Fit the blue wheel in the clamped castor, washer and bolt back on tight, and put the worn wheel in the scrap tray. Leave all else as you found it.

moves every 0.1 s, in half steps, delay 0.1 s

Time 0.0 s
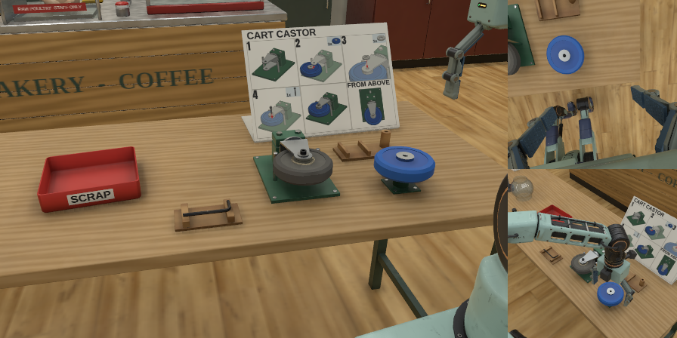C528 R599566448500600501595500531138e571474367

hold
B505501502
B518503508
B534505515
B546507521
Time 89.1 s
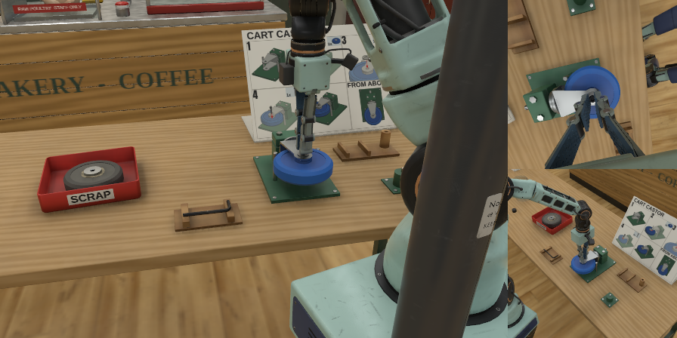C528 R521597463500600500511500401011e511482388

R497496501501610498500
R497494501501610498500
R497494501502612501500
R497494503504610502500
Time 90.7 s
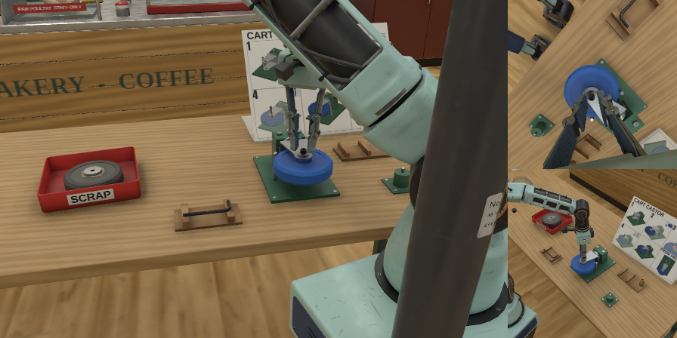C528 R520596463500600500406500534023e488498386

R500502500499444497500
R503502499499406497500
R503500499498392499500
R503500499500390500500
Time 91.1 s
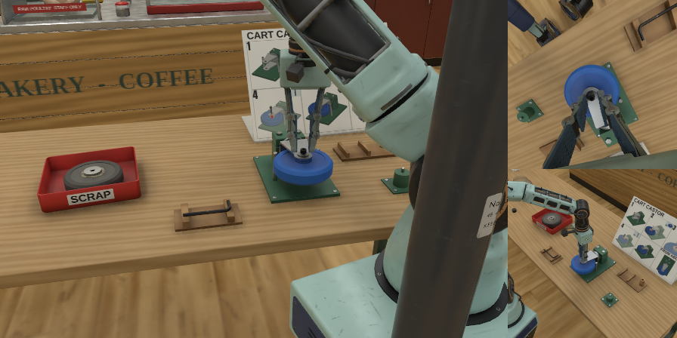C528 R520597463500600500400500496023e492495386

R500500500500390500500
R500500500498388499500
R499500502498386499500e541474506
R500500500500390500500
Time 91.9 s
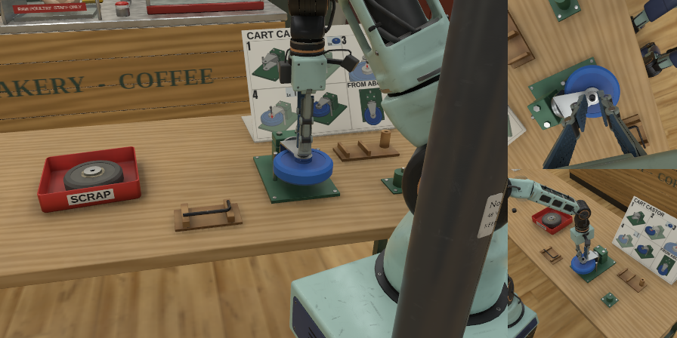C528 R520596463500600500513500401023e511482388

R501500498497388501500
R498500499499388502500
R500500500500388500500
R500500500500388500500
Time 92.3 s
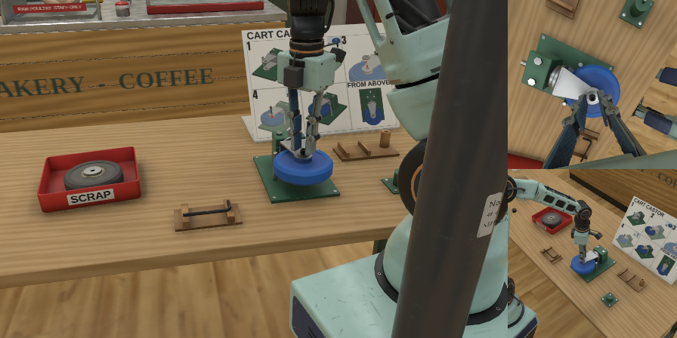C528 R520596463500600500583500444023e519479389

R500502500498388499500e521496507
R502500501498390499500
R500500500498388499500
R500500500499388502500
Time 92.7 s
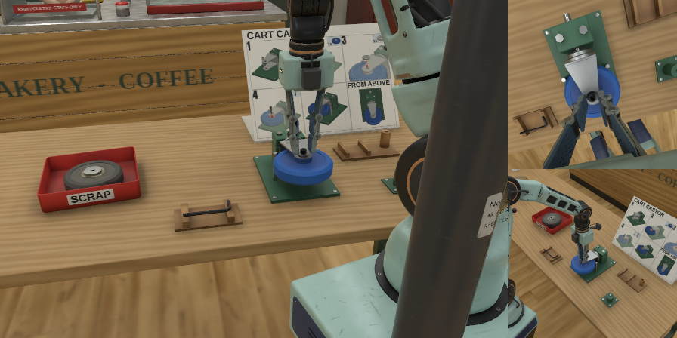C528 R520596463500600500597500524023e524477391

R498500499499388502500
R501500498500388500500
R500502500498388499500
R500500500498390499500e513498505
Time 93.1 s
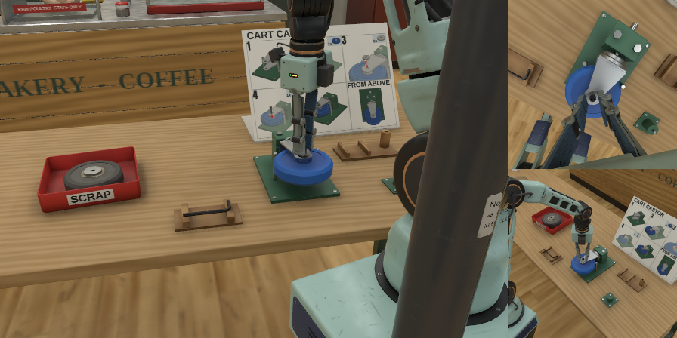C528 R520596463500600500547500588023e530476392

R500500500500388500500
R500500500499388502500
R500500500499390502500
R500500500500390500500
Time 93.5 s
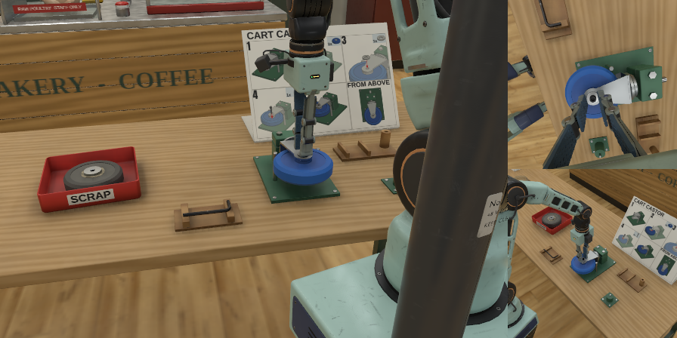C528 R520596463500600500466500594023e534476393

R500500500500388500500
R500502500500402500500
R500500500500444500500
R501500498500482500500
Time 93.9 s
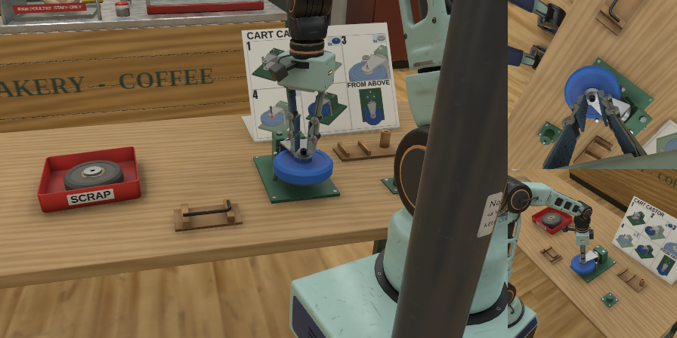C528 R520596463500600500409500542023e538475394

R500500500
hold
R500500500500500500477
hold
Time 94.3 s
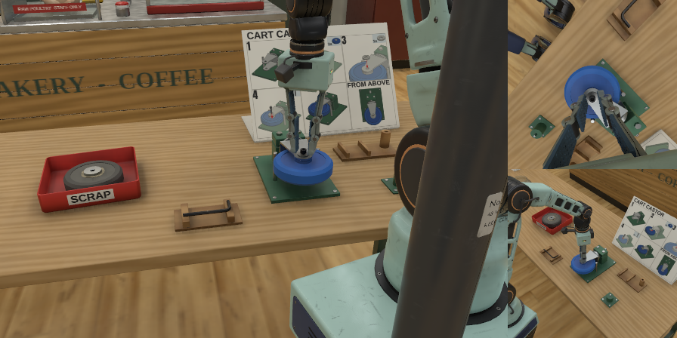C528 R520596463500600500406500534023e539475394

hold
hold
hold
hold
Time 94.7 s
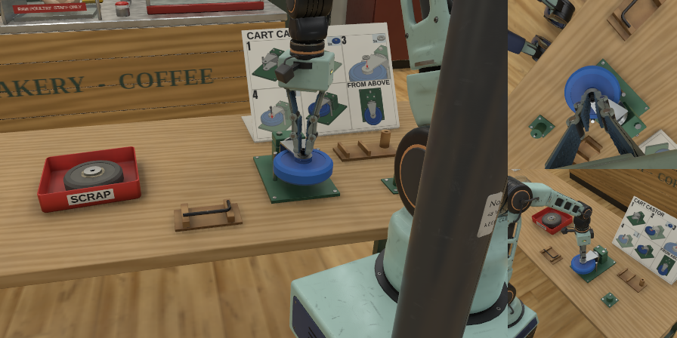C528 R521596463500600501406500534011e539475394

R500500500500514500500
R500500500500556500500
R500500500500594500500e478502495
R500500500500610500500
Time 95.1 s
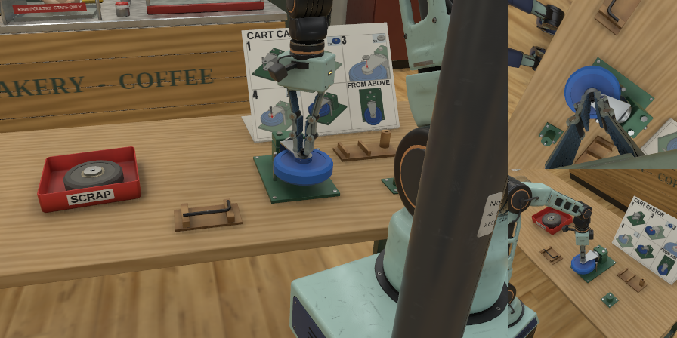C528 R520596463500600500419500558011e538475394

R500500500500610500500
R500500500500612500500
R500498500501614498500
R501498498501612498500
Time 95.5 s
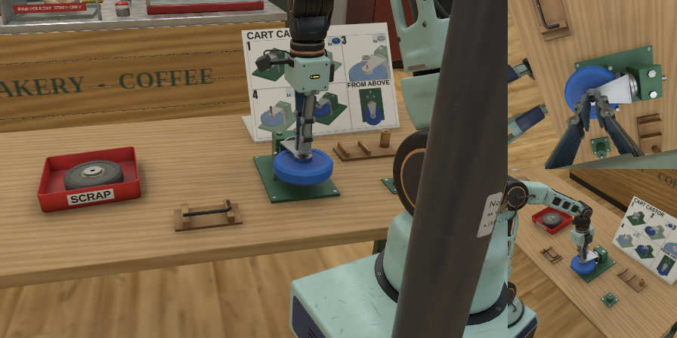C528 R520597463500600500488500599011e533476393

R501498498500612500500
R501498498500612500500
R501498498500614500500e473504493
R501498498500612500500
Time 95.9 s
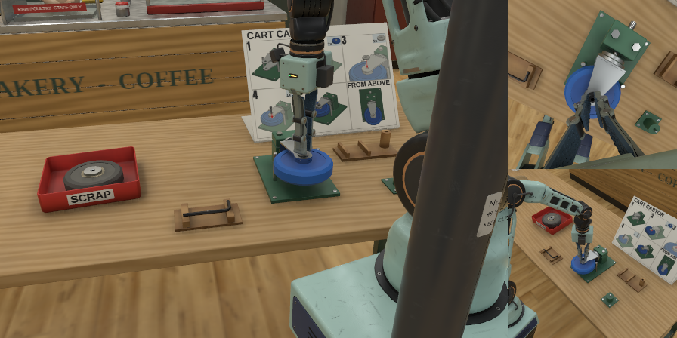C528 R520597463500600500566500575011e529476392

R501498498501612498500
R501498498501612498500
R501498498500612500500
R501498498500610500500
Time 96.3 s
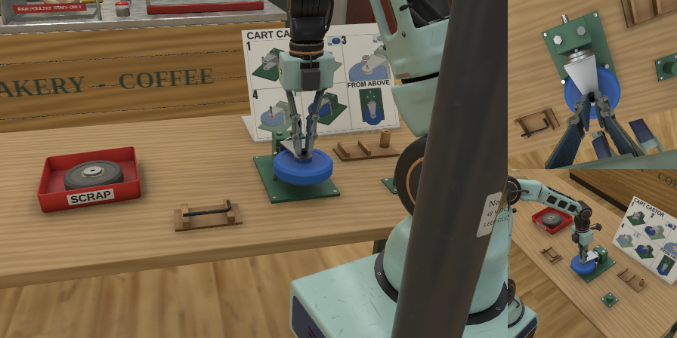C528 R520597463500600500600500501011e524477391

R499496497500612500500
R499496497502612501500e465510490
R498496499502610501500
R498496499500612500500
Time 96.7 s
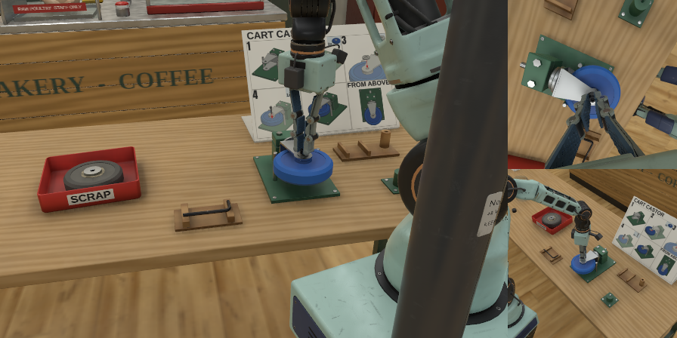C528 R521597463500600500568500426011e517479389

R498496499500614500500
R498496499502612501500
R498496499503612499500
R497494501500612500500
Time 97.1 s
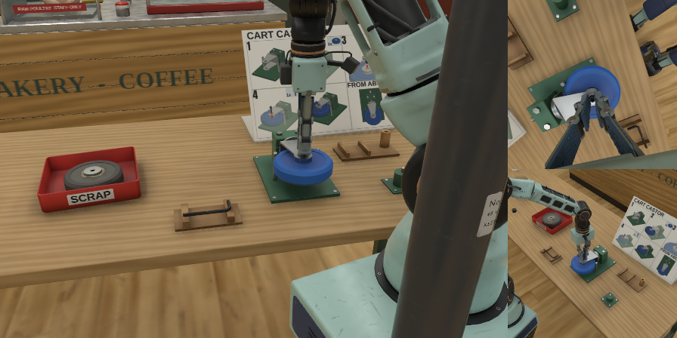C528 R521597463500600500490500400011e510482388

R497494501500612500500e453528493
R497494501502610501500
R497494501503612499500
R499494502502612501500
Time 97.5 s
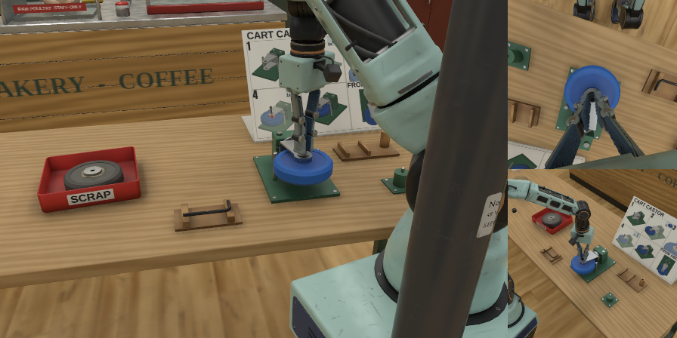C528 R521597463500600500420500441011e500488387

R499494502502612501500
R499494502502612501500e452542495
R497496501503596499500e448550496
R497496501501556498500
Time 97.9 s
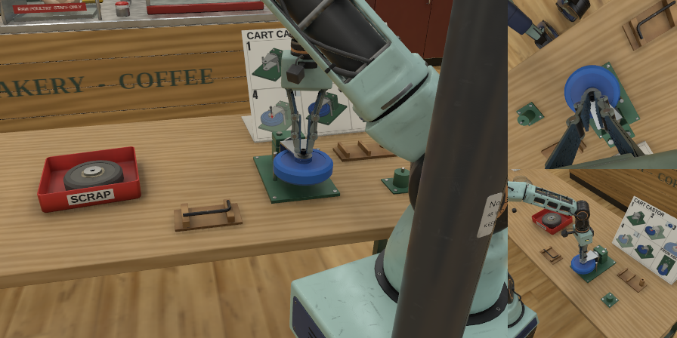C528 R521597463499600500402499519011e491496386

hold
hold
R499496502502498501514
R499496502502498501512
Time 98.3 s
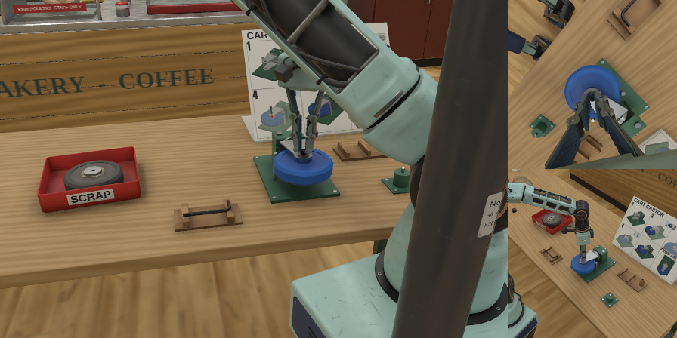C528 R521597463500600500406501535011e486500386

hold
hold
hold
R501502498498466499500
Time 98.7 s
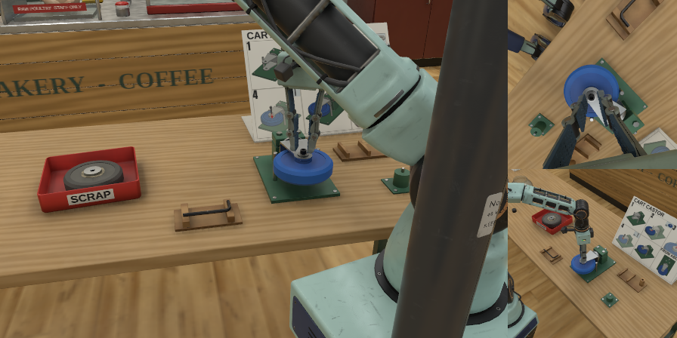C528 R520597463500600501406500534023e487500386

R500502500498422499500
R502500501498396499500e536464502
R500500500498388499500
R500500500500386500500
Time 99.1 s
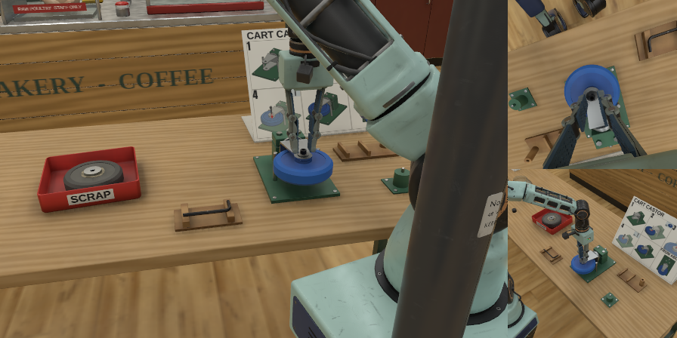C528 R521597463500600500403500477023e492495386

R500500500500388500500
R503500499498388499500e542470502
R500500500498388499500
R500500500500388500500
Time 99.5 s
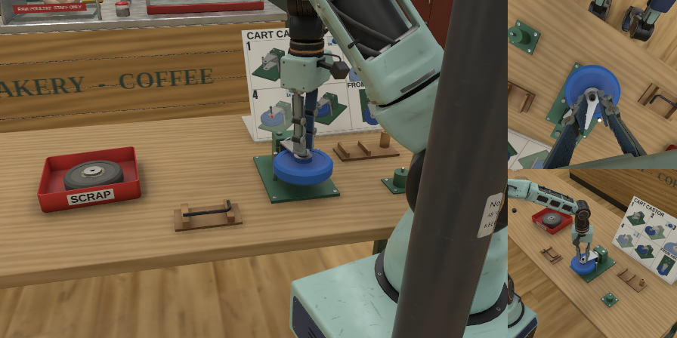C528 R521597463500600500453500412023e501487387

R500500500500390500500
R500500500498390499500
R500500500498388499500e534484508
R500500500497390501500
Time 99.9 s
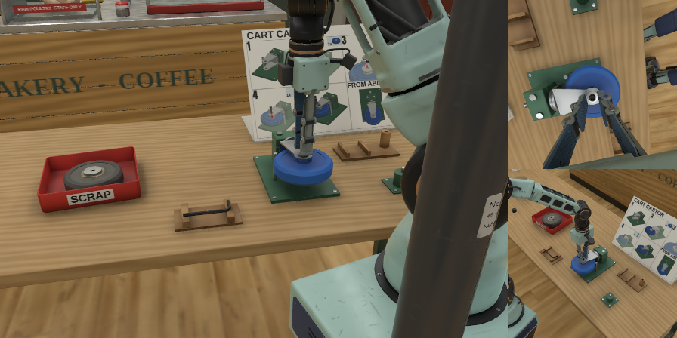C528 R520597463500600500534500406023e511482388

R501500498497388501500
R500500500500388500500
R500500500500388500500
R500500500500388500500
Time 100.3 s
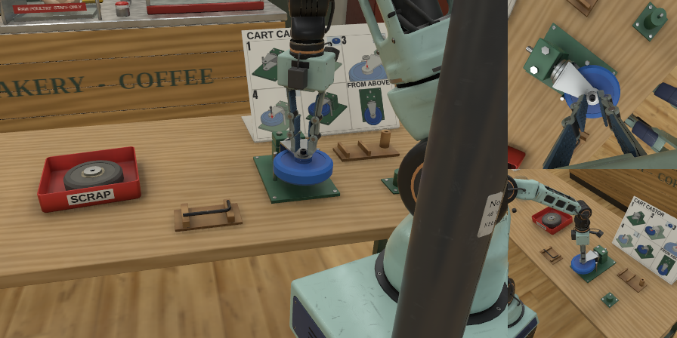C528 R520597463500600500592500462023e518479390

R500502500498388499500e524494506
R501500498497388501500
R500500500497388501500
R500500500500390500500
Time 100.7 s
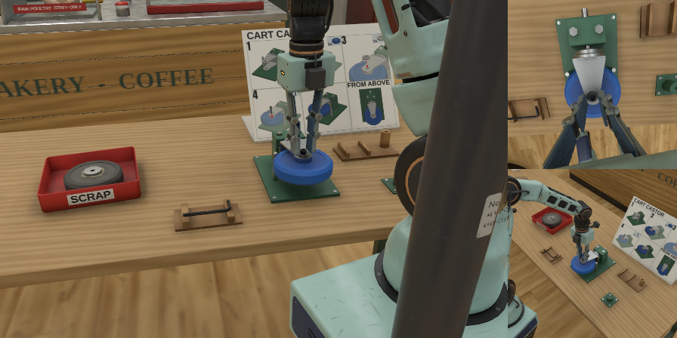C528 R520597463500600500590500544023e525477391

R498500499500390500500
R500500500500388500500e517498505
R502502501500386500500
R498502499497388501500
